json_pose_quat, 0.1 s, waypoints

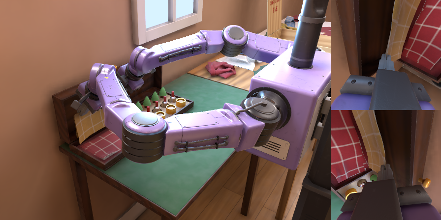R 643 158 151, 62 0 -79, 79 0 62, 2. L 644 338 150, 61 0 -79, -79 0 -61, 2. Base. Camera -137 888 692, 52 -69 -51, -79 -61 0
{"right": {"position": [0.643, 0.158, 0.151], "rotation": [0.230, 0.669, 0.667, 0.232], "gripper": 0.002}, "left": {"position": [0.644, 0.338, 0.150], "rotation": [0.229, -0.669, 0.669, -0.229], "gripper": 0.002}, "base": [0.000, 0.000, 0.000]}

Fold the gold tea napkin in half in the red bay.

{"right": {"position": [0.644, 0.158, 0.149], "rotation": [0.226, 0.671, 0.668, 0.229], "gripper": 0.004}, "left": {"position": [0.644, 0.338, 0.148], "rotation": [0.228, -0.670, 0.669, -0.228], "gripper": 0.004}, "base": [0.000, 0.000, -0.001]}
